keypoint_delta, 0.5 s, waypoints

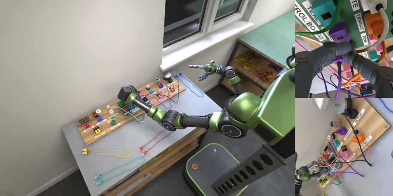R 345 969 974, -69 63 35, 64 76 -10, 126, tips 0 -75 146, 12 74 146, -12 74 146. L -85 1105 844, 40 90 19, -14 -14 98, 0, tips 0 5 144, 12 1 142, -12 -19 148. Base. Camera 1995, -1 79 61, 100 2 0

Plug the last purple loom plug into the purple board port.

R500500500t500500500i500500500m500500500 L489512508520492493519492493t500485492i500504498m500520493 B500500500
